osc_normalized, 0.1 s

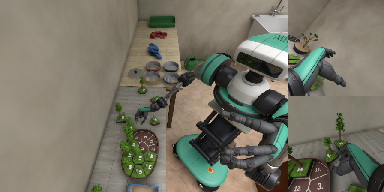R 507 -355 84, 61 25 -75, 37 -93 -1, 17, tips 15 24 124, 15 70 126, 6 43 74, -10 41 66, -21 39 59. L 524 131 681, 61 -79 -2, -79 -60 -13, 96, tips 15 12 123, 21 -106 124, 4 -106 125, -13 -107 122, -28 -104 102. Base. Camera 763 171 1001, -34 -58 -74, -83 56 -5

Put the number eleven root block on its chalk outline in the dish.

[0.018, -0.145, 0.001, -0.005, -0.016, -0.018, 0.63, 0.000, 0.000, 0.000, 0.000, 0.000, 0.000, 0.000, 0.000, 0.000, 0.000, 0.000, 0.000, 0.000, 0.000, 0.000, 0.000, 0.000, 0.000, 0.000, 0.000, 0.000, -1.00, 0.000, 0.000, 0.000, 0.000, 0.000, 0.000, 0.000, 0.000, 0.000, 0.000, 0.000, 0.000, 0.000, 0.000, 0.000, 0.000, 0.000, 0.000]
